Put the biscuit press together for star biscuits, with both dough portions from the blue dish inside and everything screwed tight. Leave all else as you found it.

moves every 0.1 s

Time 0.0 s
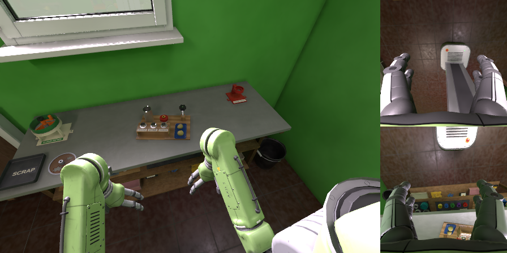C547 R519654317500600500402500478126t518426647i518574647m482574647r482426647e546619251 L439654295500600500598500522126t518574647i518426647m482426647r482574647e450618224

R500500499 L500500499
B502498502
B508494506
B515488512
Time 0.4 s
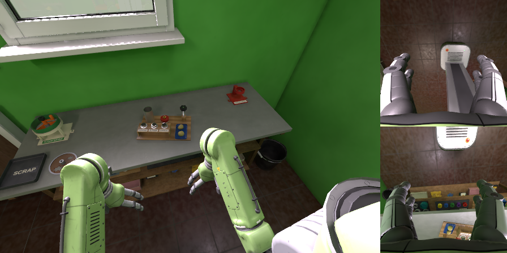C547 R519654318500600500402500478126t518426647i518574647m482574647r482426647e547619251 L439654296500600500598500522126t518574647i518426647m482426647r482574647e451618225

B524482518
B531475523
B539470528
R502501504 B544466533
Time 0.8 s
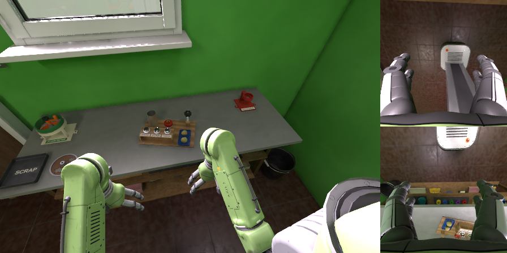C547 R519654318500600500402500478126t518426647i518574647m482574647r482426647e546619249 L439654296500600500598500522126t518574647i518426647m482426647r482574647e449618223

B549463537
B553460539
B556458541
B557457543
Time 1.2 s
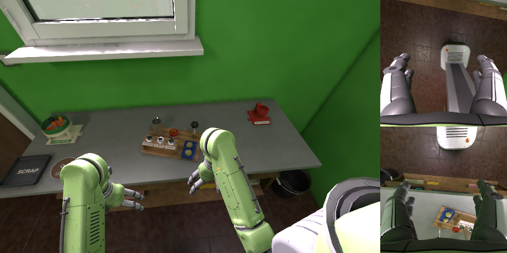C547 R519654317500600500402500478126t518426647i518574647m482574647r482426647e545619247 L439654295500600500598500522126t518574647i518426647m482426647r482574647e449618222

B558457544
B557458543
B555459541
B552461538
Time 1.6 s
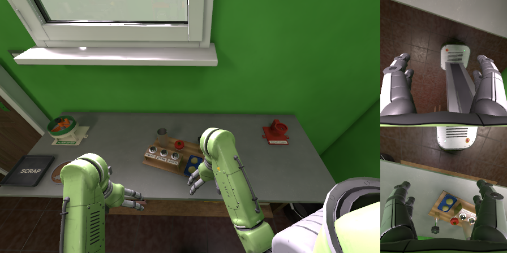C547 R519654317500600500402500478126t518426647i518574647m482574647r482426647e544619246 L438654295500600500598500522126t518574647i518426647m482426647r482574647e448618221

B548464535
L499499498 B542468531
B535473527
B528478522
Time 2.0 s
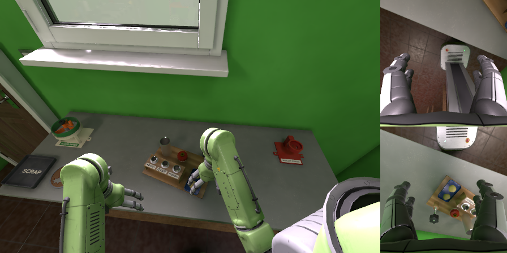C547 R519654316500600499402500478126t518426647i518574647m482574647r482426647e545619247 L438654295500600500598500522126t518574647i518426647m482426647r482574647e449618221

B520484516
B512490509
hold
hold
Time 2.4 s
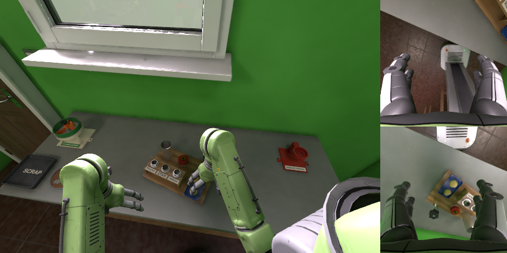C547 R519654316500600500402500478126t518426647i518574647m482574647r482426647e546619249 L438654294500600500598500522126t518574647i518426647m482426647r482574647e450618222

B500500500
B503497500
B510491500
B514487500
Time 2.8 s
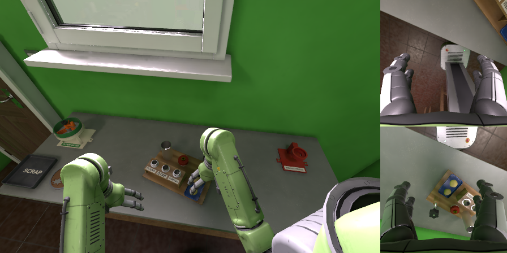C547 R519653318500600500402500478126t518426647i518574647m482574647r482426647e547619252 L439654296500600501598499522126t518574647i518426647m482426647r482574647e451618225

B513489500
hold
hold
hold
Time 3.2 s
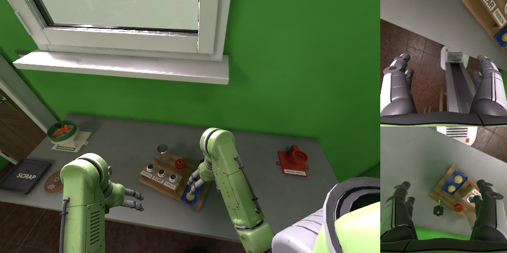C548 R518654316500600499402499478126t518426647i518574647m482574647r482426647e545619248 L438654294500600499598500522126t518574647i518426647m482426647r482574647e449617221

hold
hold
hold
hold
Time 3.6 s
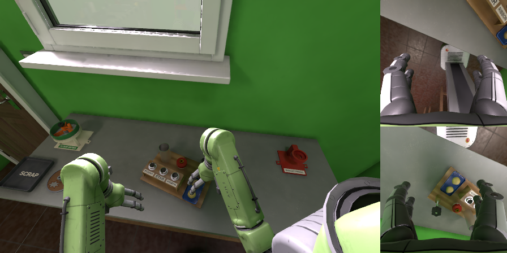C547 R519654317500600500402500478126t518426647i518574647m482574647r482426647e547619252 L439654296500600500598500522126t518574647i518426647m482426647r482574647e451618225

hold
hold
hold
R489502504501496500500t500503500i500498500m500498500r500502500
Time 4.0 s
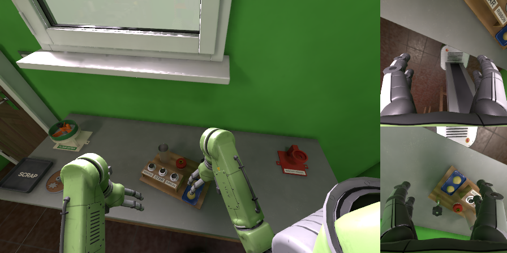C547 R519654317500600500403500478126t518426647i518574647m482574647r482426647e546619251 L439654295500600500598500522126t518574647i518426647m482426647r482574647e450618224

R477505513501491500500t500508500i500492500m500492500r500508500
R465509522500486500500t500512500i500488500m500488500r500512500
R458510527500484500500t500510500i500489500m500489500r500511500
R454510529500482500500t500508500i500489500m500489500r500511500e476502536
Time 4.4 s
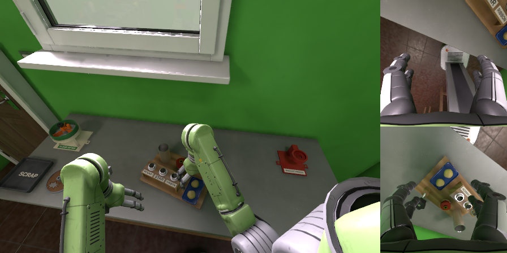C547 R504658326501600499409500459106t518439647i518561647m482561647r482439647e540621262 L439654295500600500598500522126t518574647i518426647m482426647r482574647e450618224

R452508528501482500500t500506500i500489500m500489500r500511500e474496534
R451507526501482501500t500505500i500489500m500489500r500511500e472493532
R450506524501482501500t500505500i500489500m500489500r500511500
R451509523501481501500t500507500i500489500m500489500r500511500
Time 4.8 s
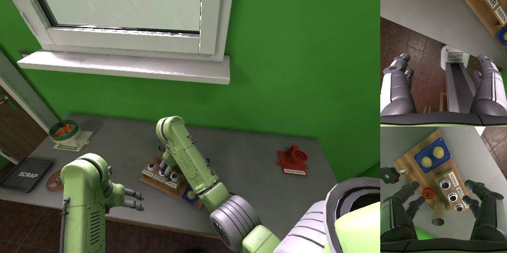C547 R484661337502600499422501437086t518446647i518548647m482548647r482452647e529619276 L439654295500600500598500522126t518574647i518426647m482426647r482574647e451618224

R453514523501482502500t500508500i500489500m500489500r500511500
R459521522501483502500t500509500i500489500m500489500r500511500
R468525519501485501500t500509500i500488500m500488500r500512500
R480525512501488501500t500509500i500488500m500488500r500512500
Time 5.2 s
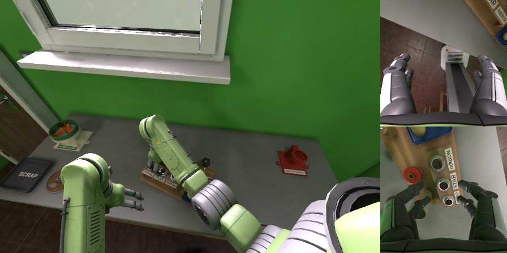C547 R468671346502600499439500421062t518457647i518535647m482535647r482465647e517618287 L439654295500600500598500522126t518574647i518426647m482426647r482574647e451618223

R489521506502491502500t500508500i500488500m500488500r500512500
R497512502502495502500t500511500i500494500m500494500r500506500
R500503500501498501500t500512499i500494499m500494499r500506499
Rt500513500
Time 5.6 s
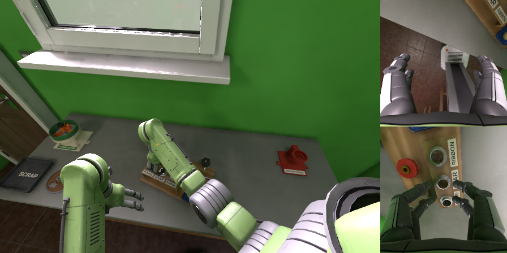C547 R466675347500600500444500417039t518470647i518525647m482525647r482475647e515620288 L439654295500600500598500522126t518574647i518426647m482426647r482574647e451618224

R501500499t500503499i500493498m500493498r500507498
Rt500509497i500482494m500482494r500518494
Rt500503500i500500501m500500501r500500501
Rt500508499i500494499m500494499r500506499
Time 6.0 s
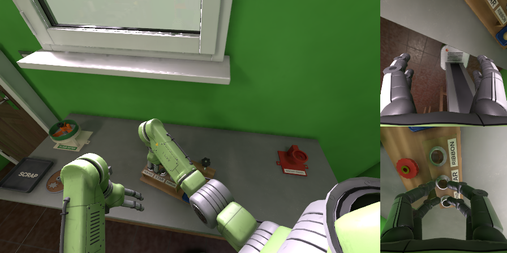C547 R466675347500600500444500417022t518478646i518516645m482516645r482484645e516620288 L439654295500600500598500522126t518574647i518426647m482426647r482574647e451618224

R502499498t500499502i500509503m500509503r500491503
hold
hold
Rt500499500
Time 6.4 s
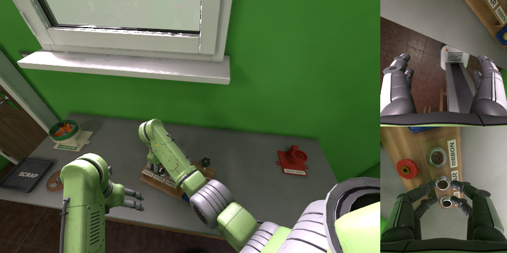C547 R467675347500600500444500417029t518477647i518523646m482523646r482477646e516621288 L439654295500600500598500522126t518574647i518426647m482426647r482574647e451618224

hold
R501505500
R502515500
R502523500t500505500i500495500m500495500r500505500
R502523499
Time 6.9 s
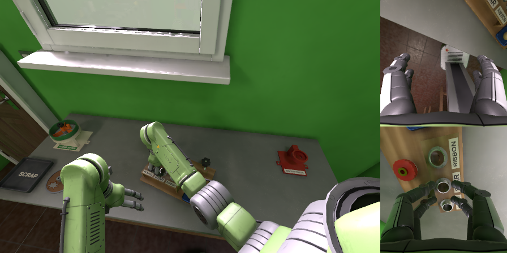C547 R467681347500600500444500417028t518478647i518522647m482522647r482478647e516623288 L439654295500600500598500522126t518574647i518426647m482426647r482574647e451618224

R501517499t500505500i500495500m500495500r500505500
R501509499t500505500i500495500m500495500r500505500
R501503499t500505500i500495500m500495500r500505500
Rt500505500i500495500m500495500r500505500
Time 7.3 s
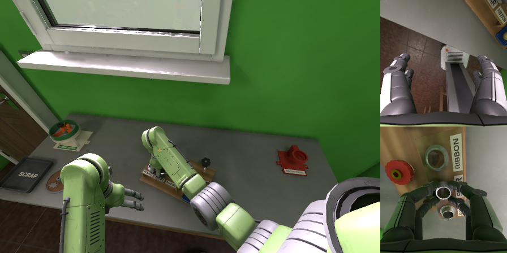C547 R467686347500600500444500417015t518485647i518516647m482516647r482484647e516624287 L439654295500600500598500522126t518574647i518426647m482426647r482574647e451618224

Rt500505500i500495500m500495500r500505500
Rt500505500i500495500m500495500r500505500
Rt500505500i500495500m500499500r500505500
Rt500506500i500499500r500500499
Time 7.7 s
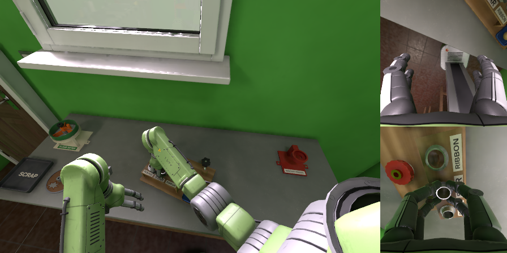C547 R467686347500600500444500417006t519489647i518512647m482513647r482488647e516624287 L439654295500600500598500522126t518574647i518426647m482426647r482574647e451618224

Rt500506499m500500499r500500499
R500495499t500503498i500494498m500494498r500506498
R500485499t500506496i500489495m500488495r500511496
R500476499t500508495i500484493m500484494r500516494
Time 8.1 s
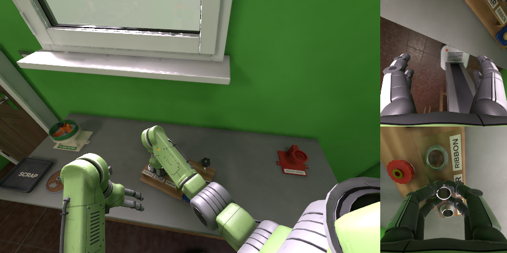C547 R467683347500600500444500417002t519492646i518510647m482512647r482489646e516624287 L439654295500600500598500522126t518574647i518426647m482426647r482574647e451618224

R501471499
R507470500
R517472501t499506497i500489495m500489495r500512495
R529474502500499500500t499507497i500488495m500488495r500513494
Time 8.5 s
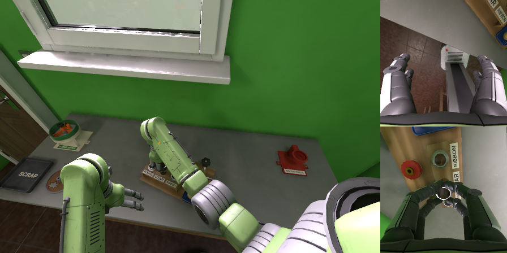C547 R470671347500600501444500417000t519494645i518508646m482510646r482490646e518620287 L439654295500600500598500522126t518574647i518426647m482426647r482574647e451618224

R541473504500498500500
R548472505499498500500
R551473505499498499500
R551474504499498499500
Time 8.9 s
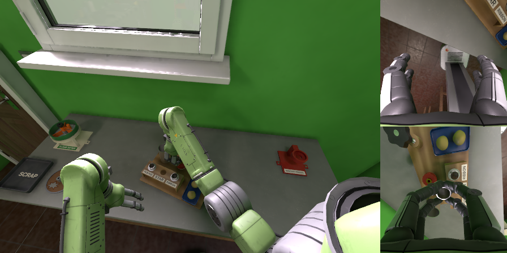C547 R487660349499600500447500416000t519494645i518508646m482510646r482490646e526616285 L439654295500600500598500522126t518574647i518426647m482426647r482574647e451618224

R551475504500498499500
R551475504500498499500
R552476504
R554478504499498499500e517488498
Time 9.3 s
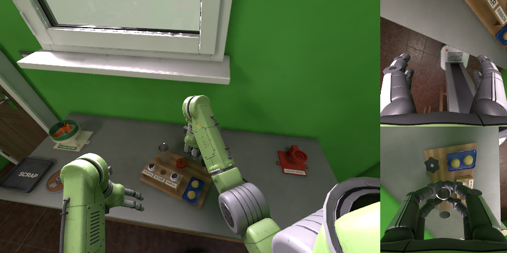C547 R508650351499600501449500414000t519494645i518508646m482510646r482490646e535611282 L439654295500600500598500522126t518574647i518426647m482426647r482574647e451618224

R554480503e517492500
R555484503500498499500e516494500
R556490503500498499500e516496500
R557497502e516499501
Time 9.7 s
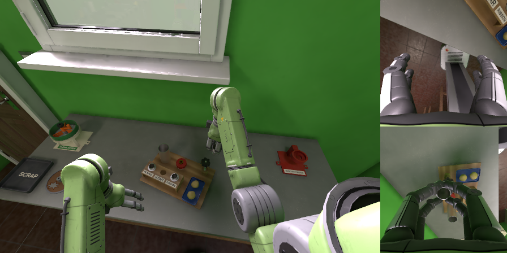C547 R530644353499600500451500413000t519494645i518508646m482510646r482490646e541609281 L439654295500600500598500522126t518574647i518426647m482426647r482574647e450618224

R557501503500498499500
R556504503
R556507504500498499500
R556508504500498499500t499506498i500490496m500490496r500511496
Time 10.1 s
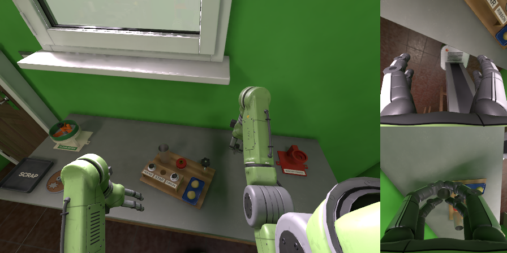C547 R554646355499600500453500412000t519494645i518508646m482510646r482490646e548609282 L439654295500600500598500522126t518574647i518426647m482426647r482574647e450618224

R556508504500498499500t499506497i500489495m500489495r500513495
R555508505t499507497i500488495m500488495
R555508505500498499500
R555508505r500513494e521498512
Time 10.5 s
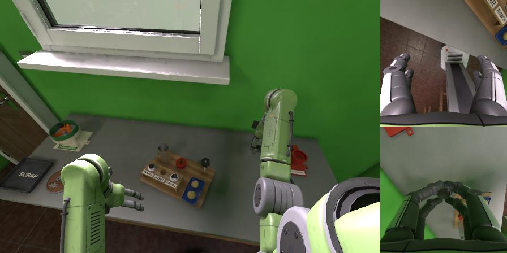C547 R577649357500600500456499410000t519494646i518508646m482510646r482490646e556610287 L439654295500600500598500522126t518574647i518426647m482426647r482574647e450618224

R555509505501498499500e523498513
R555509506
R554509506501498499500
R554508506
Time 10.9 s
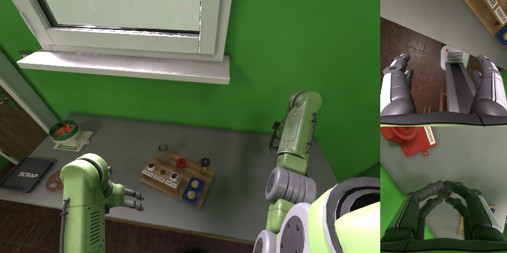C547 R600653360500600500458500409000t519494646i518508646m482510646r482490646e566608293 L439654295500600500598500522126t518574647i518426647m482426647r482574647e450618224

R554509506500498499500
R555510506
R554510506501498499500
R552510506
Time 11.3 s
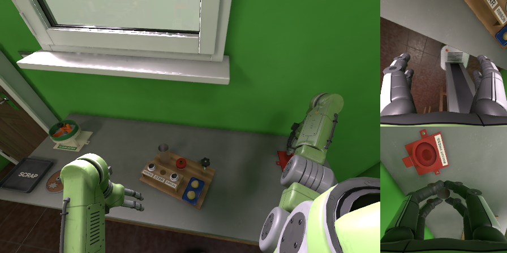C547 R622658362499600499460499408000t519494646i518508646m482510646r482490646e579605300 L439654295500600500598500522126t518574647i518426647m482426647r482574647e450618223

R548510506501498499500
R539510505
R527510503
R515507501
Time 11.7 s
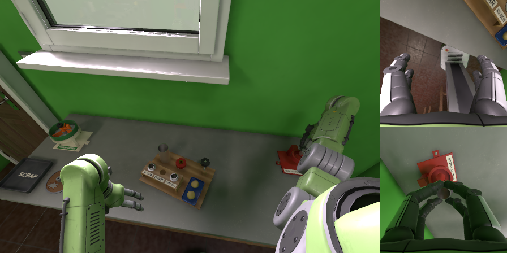C547 R639663364499600499462499408000t519494646i518508646m482510646r482490646e590600305 L438654295500600500598500522126t518574647i518426647m482426647r482574647e450618223

R505503501
Rt499506498i500490496m500490496r500511496
Rt499504498i500492497m500492497r500509496
hold
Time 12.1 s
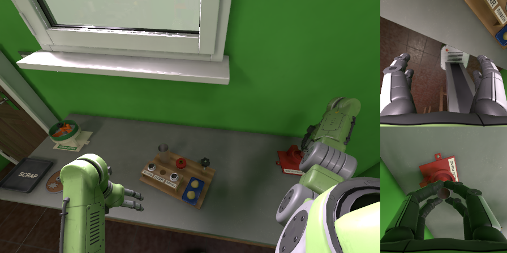C547 R641664365500600500462500408000t519493646i518509646m482510646r482490646e591600306 L438654295500600500598500522126t518574647i518426647m482426647r482574647e450618223

hold
hold
R498498498
R497497498
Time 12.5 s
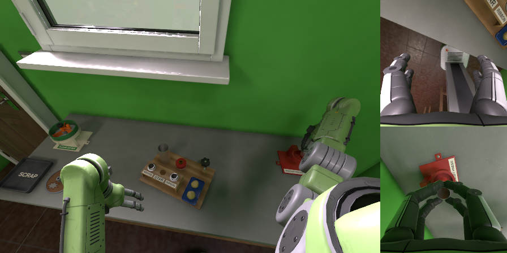C547 R641664365500600500462500408000t519493646i518509646m482510646r482490646e591600306 L438654295500600500598500522126t518574647i518426647m482426647r482574647e450618223

hold
hold
hold
R499509500
